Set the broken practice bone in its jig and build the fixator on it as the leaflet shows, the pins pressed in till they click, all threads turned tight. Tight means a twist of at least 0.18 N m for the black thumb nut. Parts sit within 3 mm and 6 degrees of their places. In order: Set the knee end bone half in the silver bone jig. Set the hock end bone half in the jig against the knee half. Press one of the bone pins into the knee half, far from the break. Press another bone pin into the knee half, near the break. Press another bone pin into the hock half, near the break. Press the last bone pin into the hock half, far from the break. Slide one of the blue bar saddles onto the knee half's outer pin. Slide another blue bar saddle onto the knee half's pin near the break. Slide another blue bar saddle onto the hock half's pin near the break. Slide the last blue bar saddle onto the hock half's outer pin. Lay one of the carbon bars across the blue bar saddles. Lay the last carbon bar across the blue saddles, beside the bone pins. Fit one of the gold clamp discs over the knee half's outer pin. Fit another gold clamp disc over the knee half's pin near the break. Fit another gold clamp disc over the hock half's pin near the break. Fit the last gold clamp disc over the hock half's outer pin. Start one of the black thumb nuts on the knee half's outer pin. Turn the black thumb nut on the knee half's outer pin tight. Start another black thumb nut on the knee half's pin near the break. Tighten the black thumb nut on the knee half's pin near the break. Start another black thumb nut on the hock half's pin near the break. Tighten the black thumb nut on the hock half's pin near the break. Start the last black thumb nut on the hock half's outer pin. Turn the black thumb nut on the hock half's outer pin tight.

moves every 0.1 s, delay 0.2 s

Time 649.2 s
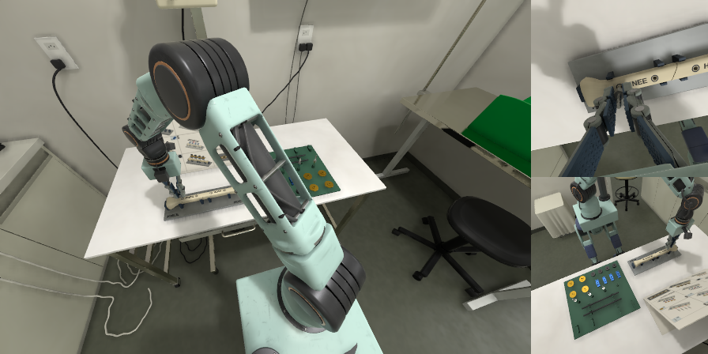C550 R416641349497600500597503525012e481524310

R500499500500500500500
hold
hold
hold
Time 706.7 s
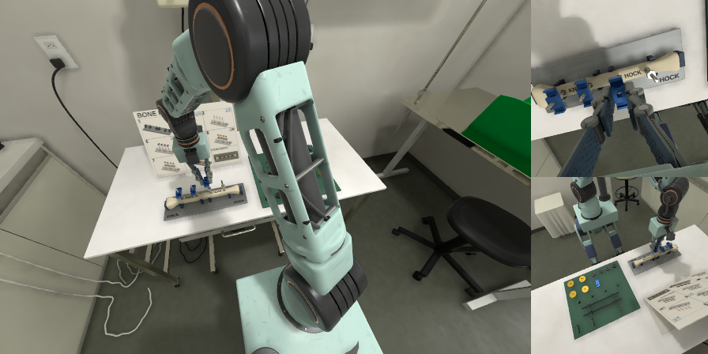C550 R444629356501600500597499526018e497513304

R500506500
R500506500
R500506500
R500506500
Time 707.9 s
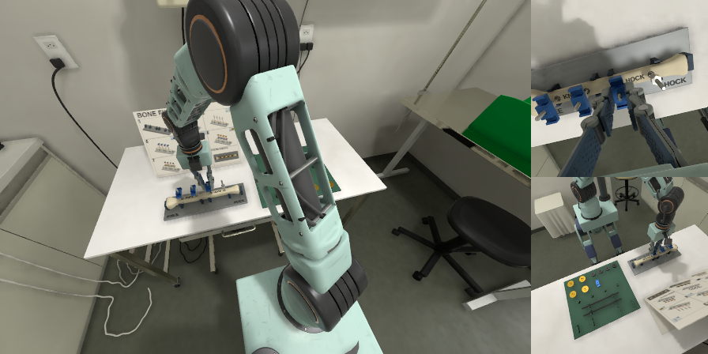C550 R444636356500600500597500526018e495515307

R500500500
hold
R500500500
hold
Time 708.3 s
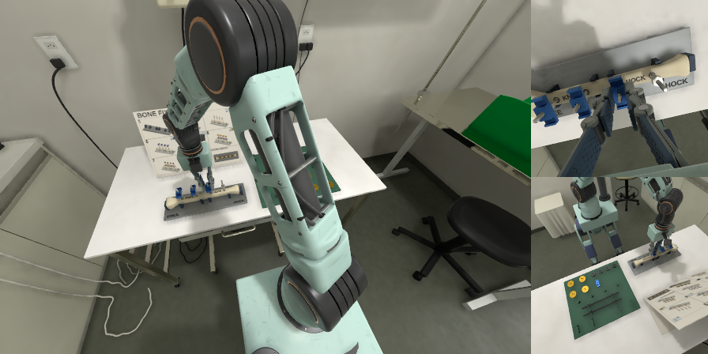C550 R444637356500600500597500526018e495515307

hold
hold
R500500500500500500511
hold
hold
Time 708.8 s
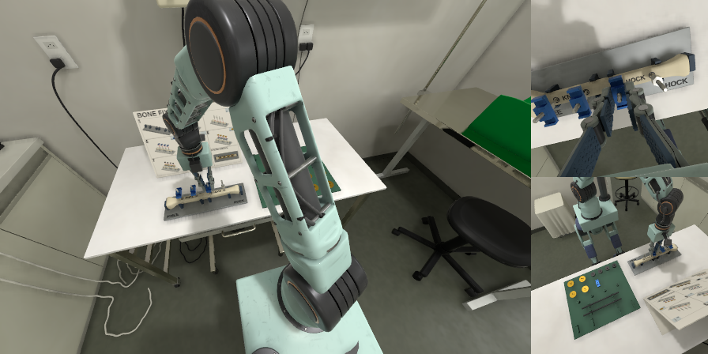C550 R444637356500600500597500526020e495515307

hold
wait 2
R501486500
R504472501
R513464504
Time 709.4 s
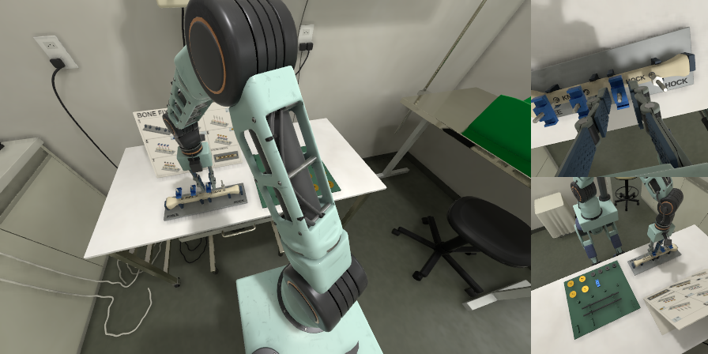C550 R444636356501600500597499526029e496514306

R525466507500500500503
R537481511
R546500513
R548512514
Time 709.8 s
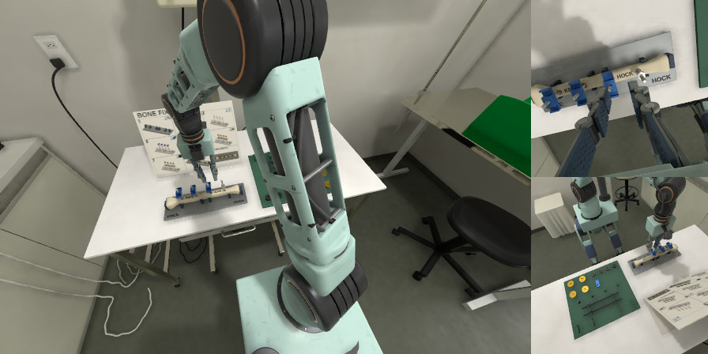C550 R452622358500600501597500526032e504509301

R548515513
R548517513
R548517514
R548517514500500499500
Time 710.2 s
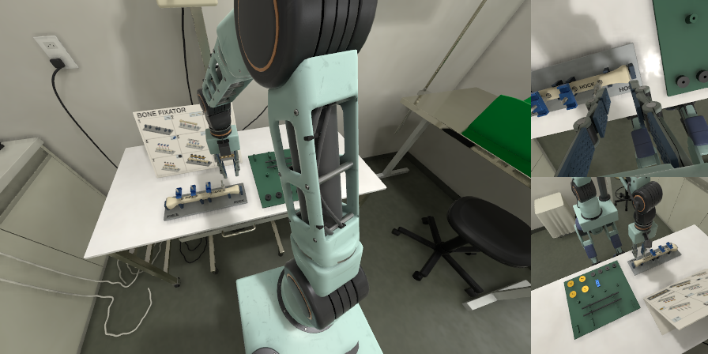C550 R473627364500600500597500526032e511508302

R547517513
R547517513
R548517513
R548517513
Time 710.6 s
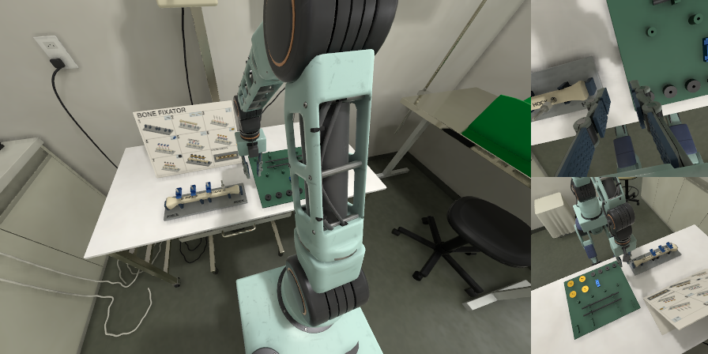C550 R496635371500600500597500526032e516509307

R547517513
R548517514
R546516513
R539513511
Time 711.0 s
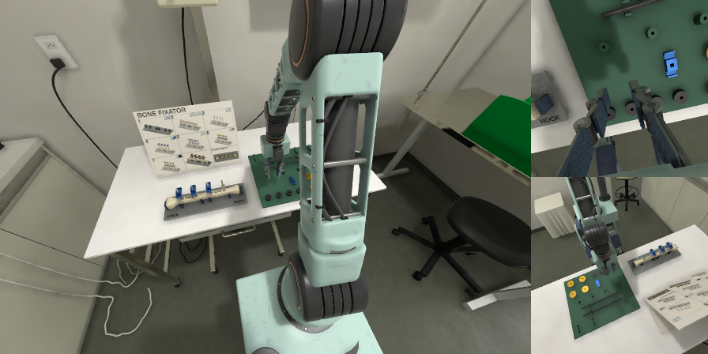C550 R514642376500600500597500526032e523513314

R531511509
R520507505
R512504503
R505502502
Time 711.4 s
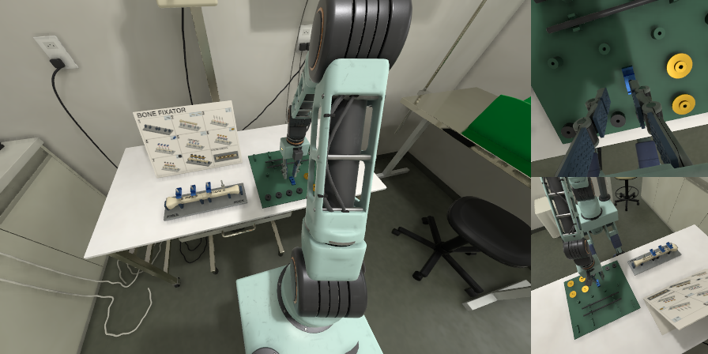C550 R530648381500600500597500526032e529516319

hold
hold
hold
R500508500
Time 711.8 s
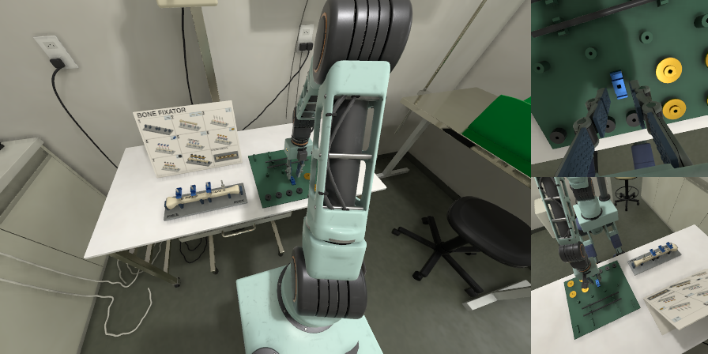C550 R532648382500600500597500526032e529516320

R499516500
R499519500
R500515500
R500510500
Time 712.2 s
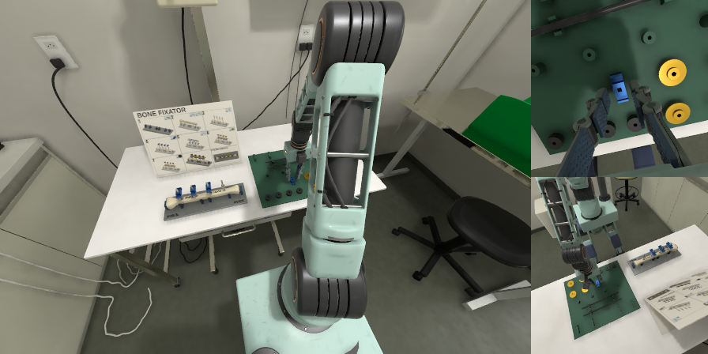C550 R532654382500600500597499526032e529519323

R500506500
hold
hold
R500500500500500500468
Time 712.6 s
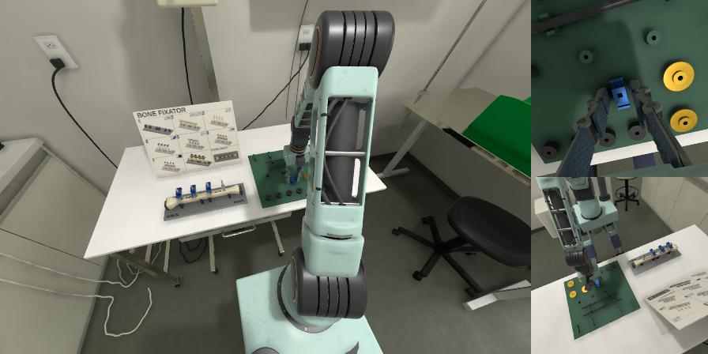C550 R532657382500600500597499526032e529520325

hold
hold
hold
hold
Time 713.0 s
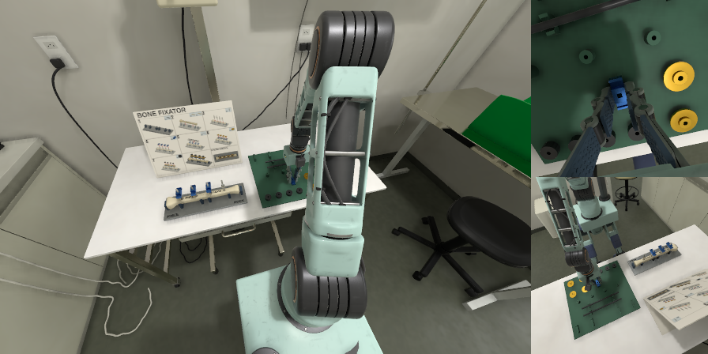C550 R532657382500600500597499526018e529520325

hold
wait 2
R499487499
R497472499
R487462497
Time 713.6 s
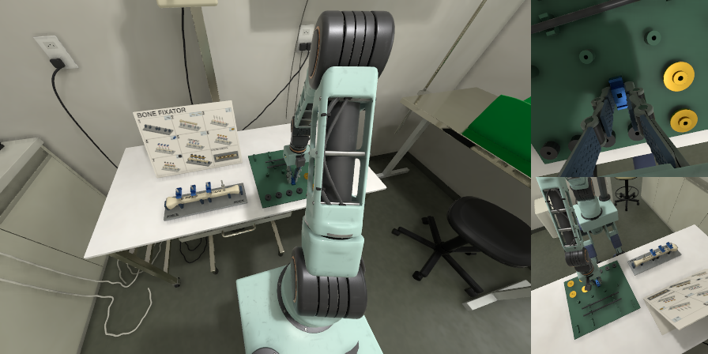C550 R532657381500600500597500526018e529519323

R476461494
R464469490
R457479487
R452485486
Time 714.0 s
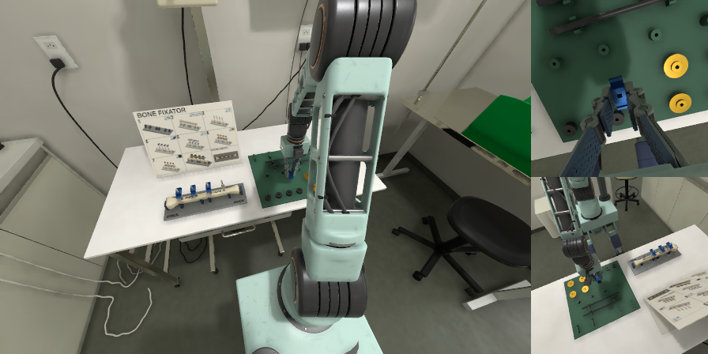C550 R524641380501600501597499526018e525512313

R451488486499500500500
R451489486
R450489486
R451488487
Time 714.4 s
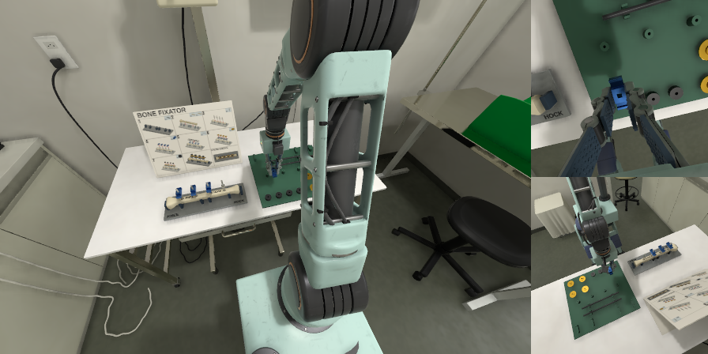C550 R503634373501600500597499526018e518509306

R452489487
R451489486
R451489486
R451489486
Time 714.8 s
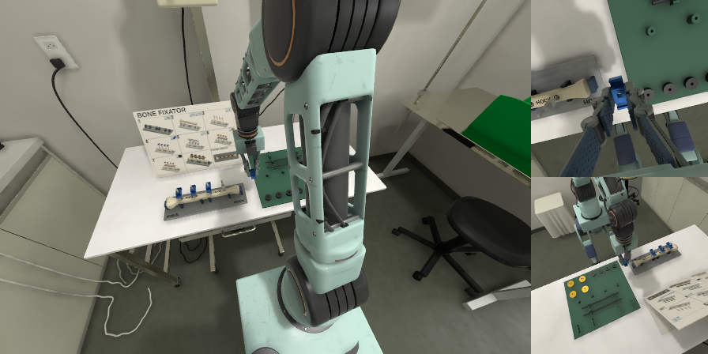C550 R482629367501600500597499526018e511508303

R454491486
R465496490
R477503494
R488506497
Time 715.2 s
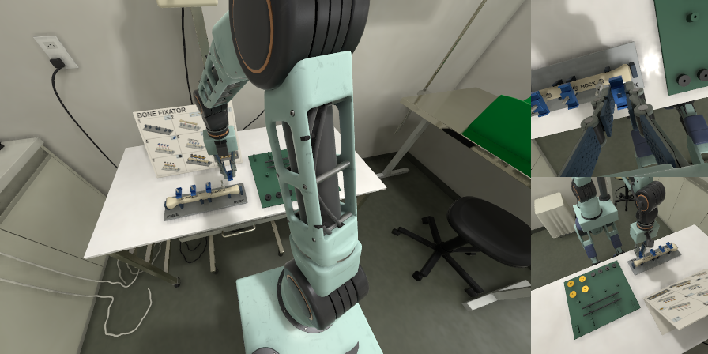C550 R462625361501600500597499526018e505509302

R495506499
R500504500
hold
hold
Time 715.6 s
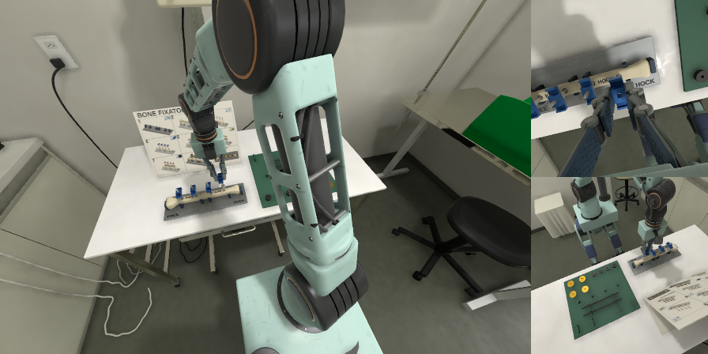C550 R457627360501600500597499526018e503510303

hold
hold
R500502500
R500504500500499500500
R500505501
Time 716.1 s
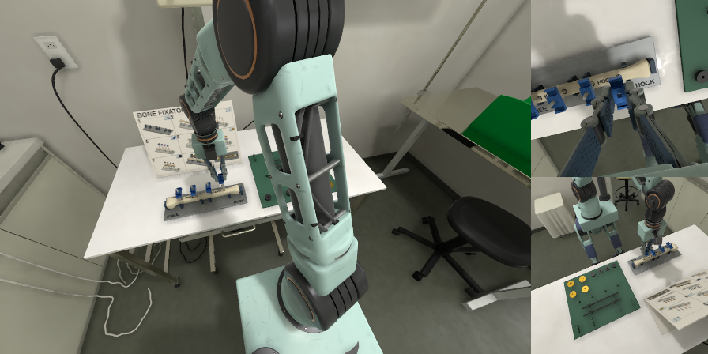C550 R457627360501600500597499526018e503510303

R500506501
R500506500
R500506500
R500505500
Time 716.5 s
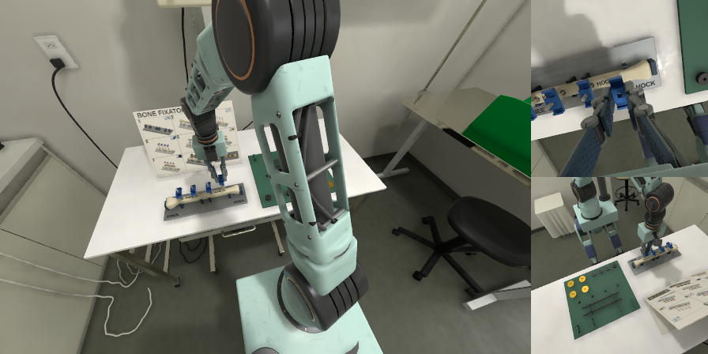C550 R457630360501600500596499526018e503511304

R500506500
R500506499
R500506499
R500505500
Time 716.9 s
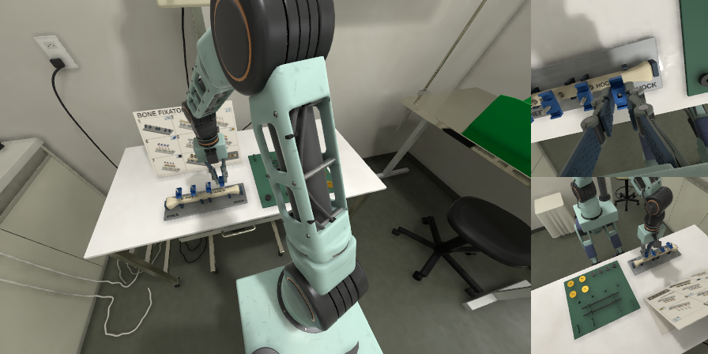C550 R457632360501600500596499526018e502512305

R500505500
R500505500
R500506500
R500506500
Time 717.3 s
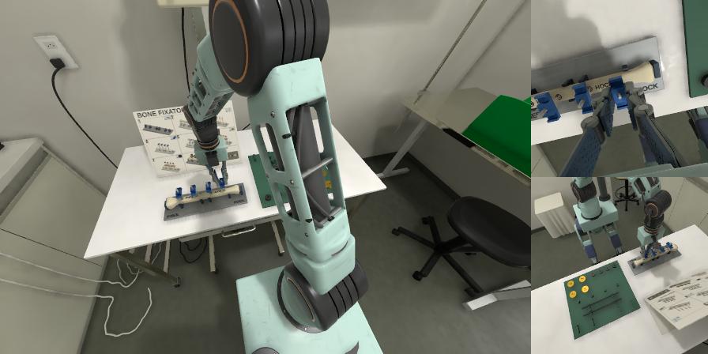C550 R457635360501600500596499526018e501512306

R500506500
R500505500
R500500500
R500500500500500500500
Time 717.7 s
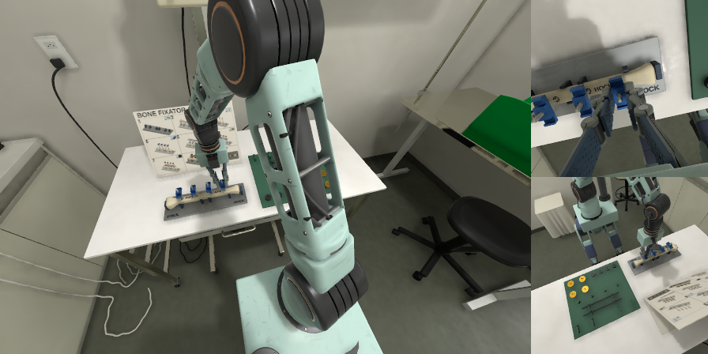C550 R457637360501600500596499526018e501513307

hold
hold
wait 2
R500500500500500500511
hold
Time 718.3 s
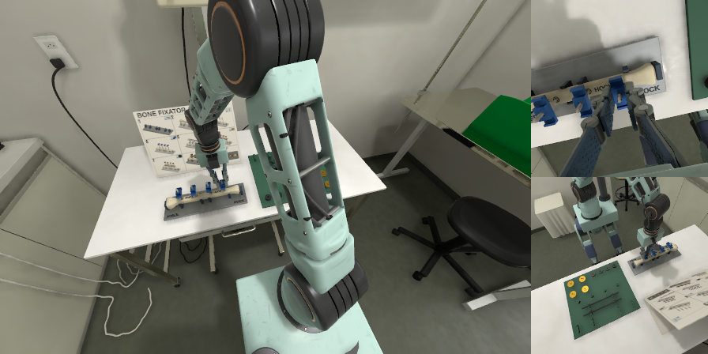C550 R457637360501600500596499526018e501513307

hold
hold
hold
hold
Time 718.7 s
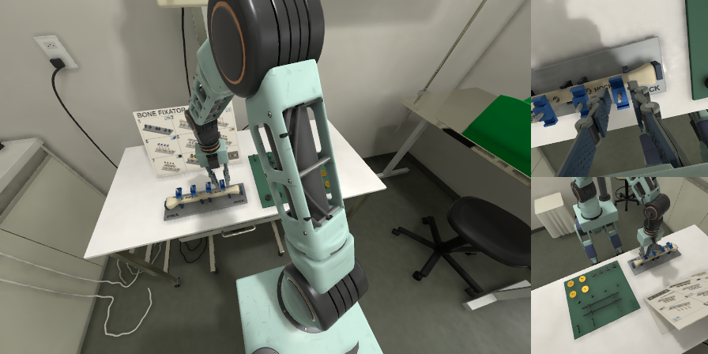C550 R457637360501600500596499526029e501513307

R501486501
R503473502
R510465508
R517466514500500500493
R520477517500501500500
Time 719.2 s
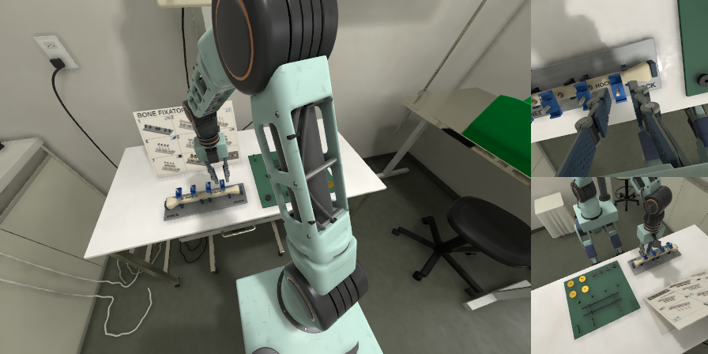C550 R459627361501600500596499526029e504510303

R518492515500503500500
R513501511500508500500
R510502508500514500500
R508503507500517500500
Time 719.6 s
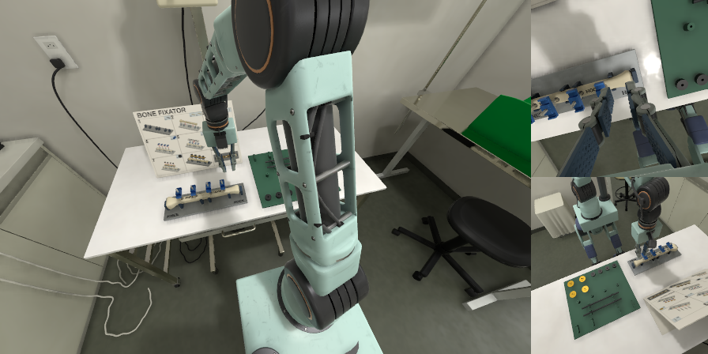C550 R467621367500600500598500521022e508509303

R509504508500517500500
R514506511500516499500
R519508515500516499500
R523511519500516500500
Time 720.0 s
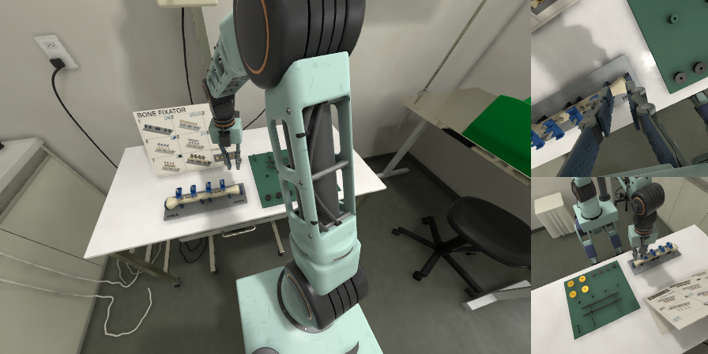C550 R471623371501600500600499496022e507510305

R526511521500517500500
R527511522500517500500
R526512521500517500500
R527512521501517500500
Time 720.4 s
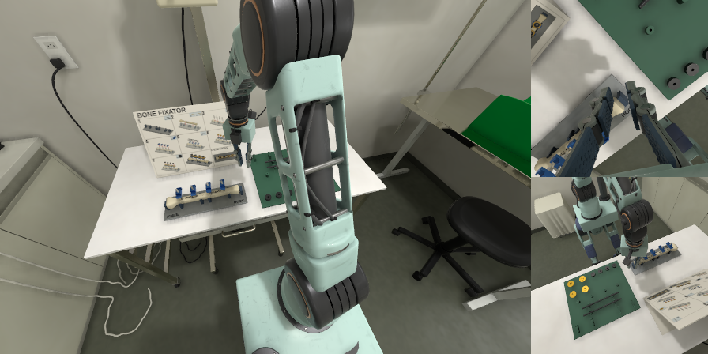C550 R482628380501600499596499471022e508513310

R527512522501517500500
R527512522500517500500
R526511522500517500500
R526511521501518500500
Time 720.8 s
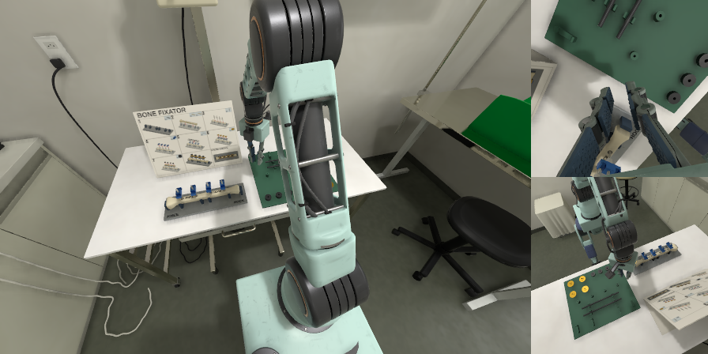C550 R493633390500600499585499447022e509517318

R527512521501517499500
R526512521500517500500
R527512522500517500500
R526511521501517500500
